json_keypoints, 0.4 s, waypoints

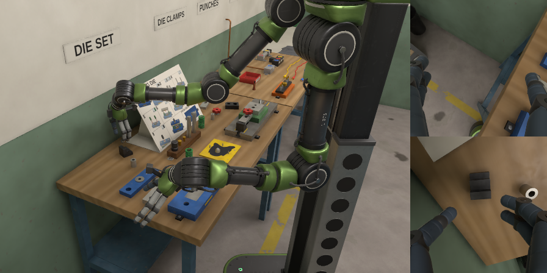R 704 -262 103, 1 -2 -100, -64 76 -2, 60, tips 0 -39 145, 12 38 146, -12 38 146. L 540 233 155, 67 0 -74, 0 -100 0, 126, tips 0 75 145, 12 -74 147, -12 -74 147. Base. Camera 399 1057 869, -4 -86 -50, -100 3 3
{"right": {"points": [702.9, -259.3, 223.3, 729.6, -292.4, 104.2, 678.2, -231.4, 102.5], "thumb": [0.0, -39.1, 145.5], "index": [11.5, 37.6, 146.3], "middle": [-11.5, 37.9, 146.5]}, "left": {"points": [459.7, 232.8, 243.9, 540.2, 159.8, 154.9, 540.0, 305.9, 154.8], "thumb": [0.0, 75.2, 145.4], "index": [11.5, -74.1, 146.5], "middle": [-11.5, -74.1, 146.5]}, "base": [0.0, 0.0, 0.000]}

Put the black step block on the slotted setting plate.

{"right": {"points": [698.8, -261.7, 209.2, 721.5, -296.5, 89.7, 670.1, -234.9, 89.0], "thumb": [0.0, -39.3, 145.5], "index": [11.5, 37.9, 146.3], "middle": [-11.5, 38.2, 146.5]}, "left": {"points": [459.7, 233.7, 244.5, 539.6, 159.8, 155.7, 539.8, 305.9, 154.4]}, "base": [0.2, 0.0, 0.001]}
